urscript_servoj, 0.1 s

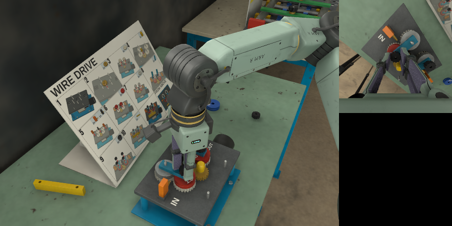R joints 66 110 -70 126 -62 93 16, 578 20 961, 0 0 -100, 75 -67 0, 23. Torso joints 614. Base. Camera 401 396 1467, 38 -66 -65, -87 -49 0
servoj([1.1455, 1.9270, -1.2208, 2.1904, -1.0839, 1.6293, 0.2814])
rq_move(205)
set_torso([0.614])
set_base([0.000, 0.000, 0.0000])

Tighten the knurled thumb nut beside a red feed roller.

servoj([1.1466, 1.9285, -1.2201, 2.1869, -1.0819, 1.6322, 0.7604])
rq_move(255)
set_torso([0.613])
set_base([0.000, 0.000, 0.0001])
